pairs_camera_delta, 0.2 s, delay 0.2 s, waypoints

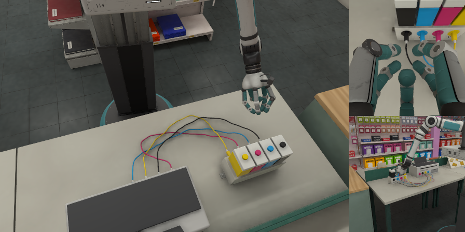R 339 -27 898, 20 96 21, -75 1 66, 29, tips 0 -29 147, 27 -8 147, 11 15 147, 12 -17 93, -17 -6 146. Camera 897, 4 -53 -85

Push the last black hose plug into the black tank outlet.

position x=-2 y=-11 z=-3 rotation rx=+0.0 ry=-0.1 rz=+0.3 grip=+1 thumb thumb_x=+0 thumb_y=+0 thumb_z=+0 index index_x=+0 index_y=+0 index_z=+0 middle middle_x=+0 middle_y=+1 middle_z=-1 ring ring_x=+0 ring_y=+0 ring_z=+0 little little_x=-2 little_y=-1 little_z=+0
